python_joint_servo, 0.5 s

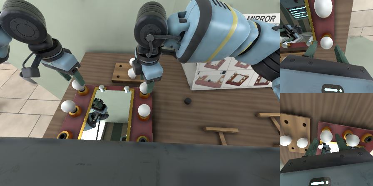R joints 121 16 -84 103 -89 95 156, 448 -12 910, 0 0 -100, -93 -36 0, 57. L joints 134 58 -99 118 97 -88 -139, 453 269 911, 1 0 -100, 33 95 0, 57. Torso joints 353. Base. Camera 201 3 1238, 52 2 -85, 4 -100 0
right.servo_j([2.113, 0.284, -1.471, 1.801, -1.546, 1.665, 2.717])
right.gripper.move(0.057)
left.servo_j([2.340, 1.012, -1.736, 2.064, 1.685, -1.538, -2.434])
left.gripper.move(0.057)
torso.move(0.353)
base.move(0.000, 0.000, 0.000)

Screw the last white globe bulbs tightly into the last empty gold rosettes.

right.servo_j([2.162, 0.446, -1.432, 1.899, -1.471, 1.708, 2.661])
left.servo_j([2.394, 0.697, -1.725, 1.773, 1.787, -1.560, -1.505])
left.gripper.move(0.064)
